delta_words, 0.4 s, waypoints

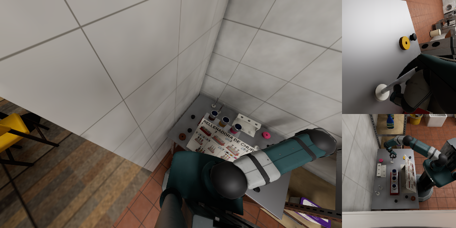R 685 854 197, -22 89 41, -51 25 -82, 1, tips 18 34 106, 19 57 108, 6 44 66. Base. Camera 931, 0 86 51, 100 0 0

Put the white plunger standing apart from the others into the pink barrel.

R left 11 up 2 away 14 tipnear 11 cw 13 tipright 1 close 1t500504499i500496498m500501499 B500500500
